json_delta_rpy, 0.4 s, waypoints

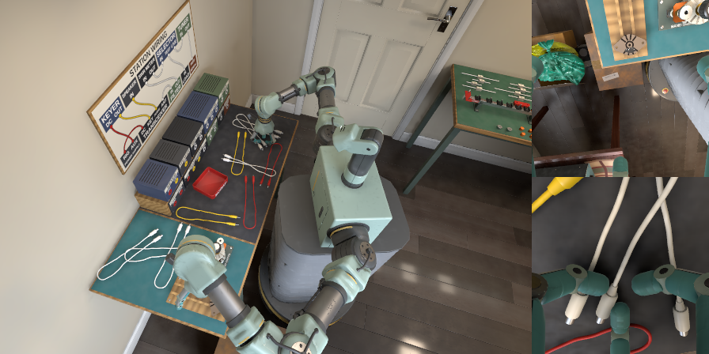R 251 -496 4, 0 0 -100, -94 -35 0, 24, tips 0 -20 132, 17 10 132, -17 10 132. L 458 281 310, 0 0 -100, 0 -100 0, 142, tips 0 82 147, 71 -41 147, -71 -41 147. Base. Camera 359 513 1190, -8 -56 -83, -100 6 5

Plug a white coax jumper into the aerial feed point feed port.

{"right": {"position": {"x": -0.1, "y": -0.3, "z": -4.8}, "rotation": {"roll": 0.5, "pitch": -0.2, "yaw": 0.0}, "thumb": {"thumb_x": 0.0, "thumb_y": -0.2, "thumb_z": -0.5}, "index": {"index_x": 0.2, "index_y": 0.3, "index_z": -0.1}, "middle": {"middle_x": -0.2, "middle_y": 0.3, "middle_z": -0.1}}, "left": {"position": {"x": -0.1, "y": 0.0, "z": 0.1}}, "base": {"forward": 0.1, "left": 0.1, "turn_left": 0.0}}
